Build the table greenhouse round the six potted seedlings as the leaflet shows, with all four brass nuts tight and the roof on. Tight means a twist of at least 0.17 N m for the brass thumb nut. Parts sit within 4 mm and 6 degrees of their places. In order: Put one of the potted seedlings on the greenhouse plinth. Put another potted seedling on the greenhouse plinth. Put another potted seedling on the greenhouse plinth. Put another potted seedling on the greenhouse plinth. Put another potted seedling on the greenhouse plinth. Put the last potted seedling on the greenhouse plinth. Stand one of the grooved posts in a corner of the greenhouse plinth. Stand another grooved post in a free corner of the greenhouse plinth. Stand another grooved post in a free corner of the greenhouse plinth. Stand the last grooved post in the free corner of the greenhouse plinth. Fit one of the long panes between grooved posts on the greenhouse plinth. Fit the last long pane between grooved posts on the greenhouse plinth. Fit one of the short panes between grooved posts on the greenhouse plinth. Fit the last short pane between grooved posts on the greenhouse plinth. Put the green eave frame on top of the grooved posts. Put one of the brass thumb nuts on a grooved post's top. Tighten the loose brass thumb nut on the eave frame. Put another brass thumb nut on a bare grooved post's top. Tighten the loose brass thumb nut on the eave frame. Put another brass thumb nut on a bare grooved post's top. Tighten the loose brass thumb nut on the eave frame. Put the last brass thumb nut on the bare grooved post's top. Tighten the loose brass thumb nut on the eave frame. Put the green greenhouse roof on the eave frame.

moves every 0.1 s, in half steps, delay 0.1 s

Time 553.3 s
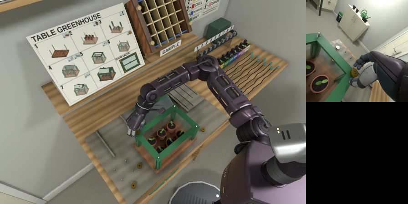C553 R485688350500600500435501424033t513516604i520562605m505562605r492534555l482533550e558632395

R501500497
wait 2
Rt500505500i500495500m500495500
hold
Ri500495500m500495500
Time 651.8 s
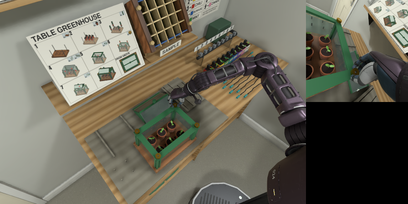C553 R532689389501600500403501526014t512526604i521552605m503553605r492534551l482533546e619630398

R499496498501588502500r500500498l500501498
R499498498501578502500e450488482
R500498500501574502500i496486495r500500498e444480476
R500498500501574502500t504519493i497491497m502490496r500501498l500501499e439466468
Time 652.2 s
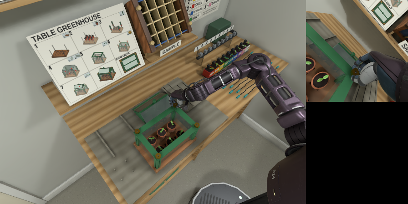C553 R532689389500600501434500575013t511526604i521551605m503553605r492534549l482534544e610629396

R500498500500574500500e436456460
R502496499500554500500t505521492i497489496m501489495e452462466
R502496499502526499500t507525490i497488495m500487494r499501499l500501499
Rt508527488i497487494m499484492
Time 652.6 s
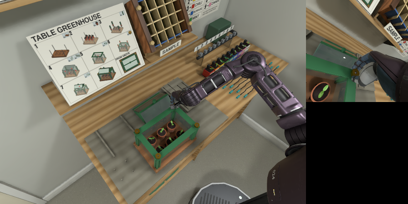C553 R531688389500600500471500596014t508525604i521551605m505554605r492535548l482534543e599622389

Rt509528488
Rr500501500
R503498498t510528488
hold
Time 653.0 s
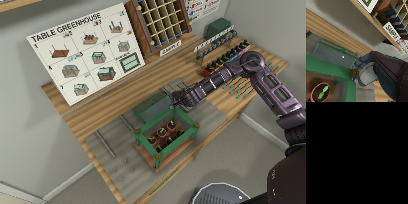C553 R531689389501600501472499596014t508525604i521550604m504553605r491536547l482535542e598621389

hold
hold
R502498499500496500500t508522492i497490496m500488495
R503496501500492500500t503508498i499497499m500496499e506494501
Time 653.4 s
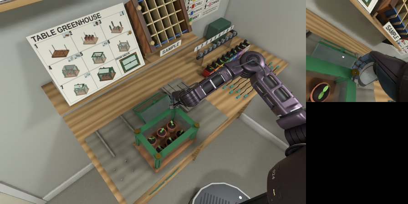C553 R531689389501600501472499596014t509525604i521550604m504553605r491536547l482535542e598621389

R503496501498488501500t500499500i500501500m500501500e511490502
R503498501500480500500t500497500i500503500m500503500
R503498498500448500500t500496500i500505500m500505500
R502500496500410500500t502495500i500507500m501506500r500498502l500499503e572530542
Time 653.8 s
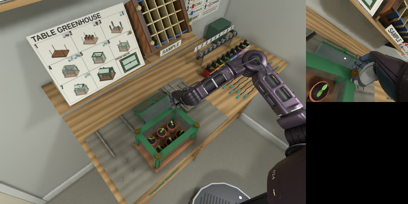C553 R531688389501600501461499592020t509522604i521553605m504555605r491536547l482535542e600620389

R502498496498388501500t503496500i499507500m501504500r500499503e591548549
R502498496500382500500i499504501m501502500r500498506l501498505e585550540
R502498496500390500500t502500500l500499502
R502498496500398500500r500500503l501498503
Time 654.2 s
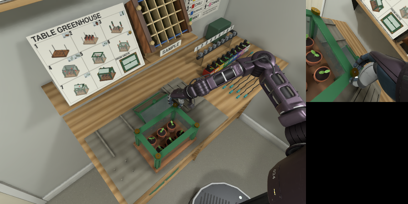C553 R532689389502600501410501543030t512518604i520560605m505560605r492534552l482533546e614627397

R501496497498404501500r500500502
R499496498499406503500r500500502
R500498500499408503500l500500501
R500498500498404501500e469528496
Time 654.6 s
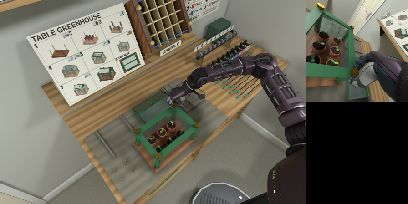C553 R532689389502600501402502478029t512518604i520560606m505560605r492534555l482532549e619631398

R499498498498394501500
R498496497498388501500l500501501
R500498496498388501500
R501498494498420501500e427512471
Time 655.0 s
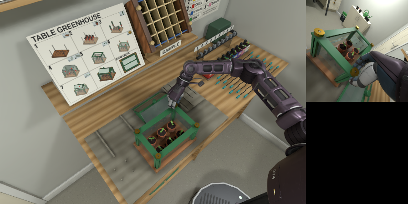C553 R532688389501600501441501419029t512518604i520560606m505560605r492534555l482532550e609637396

R501500494500462500500
hold
R503498498
hold
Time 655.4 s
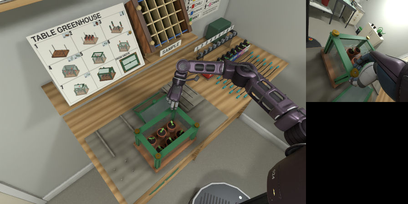C553 R532688389500600500464500407029t512518604i520560606m505560605r492534555l482533550e600638393

Rt500504501i500494500m501495500
hold
Rt500504500i500493500m500495500
Rt500506500i500493500m500495500
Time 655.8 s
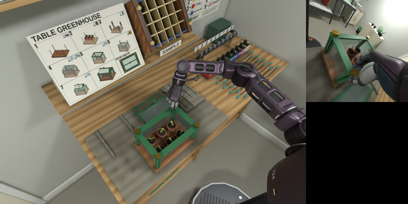C553 R532688389500600501464501407022t513521605i520555606m506556605r492534555l482533550e600638393

Ri500498500m500499500
Rt500504499i499496499m500498499
Rt502516494i498491496m499492496r500500499l500500499
Rt503526489i497485494m499487494r500500497l501500498
Rt504529487i497483493m499485493
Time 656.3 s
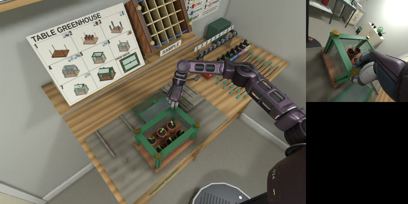C553 R532688389500600501464501407016t512524604i520553606m505554605r492534555l482533549e600638393

Rt504529487l501500498
Rr500500498l501500498
Rr500500498
Rr500500498l500500498
hold
Ri497483493r500500498l500500498
hold
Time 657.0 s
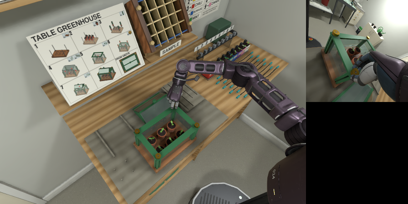C553 R532688389500600501464501407015t512526604i520552605m504553605r492534550l482533545e600638393

R501496497
Rr500501498l500501499
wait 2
R501496497500526500500
R501496497501552502500
R501496497501566502500
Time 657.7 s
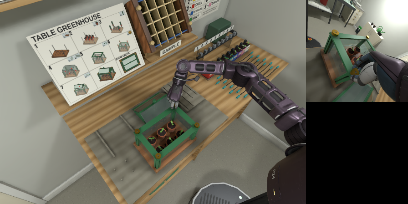C553 R532688389501600501459501409015t512526604i520552605m504553605r492534548l482534544e602638393

R499496498501568502500e558482520
R496496498499568503500
R497496499499570503500
R499496498499570503500t511528488r499501499l500501499
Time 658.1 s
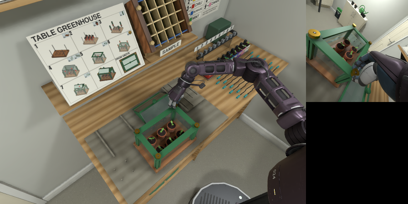C553 R532688389501600501423501436014t507526604i520552605m504554605r492534548l482534544e613636397

R497496499501566502500e528472503
R497496499500544500500t515528488m500485493
hold
Rt517529487r500501500
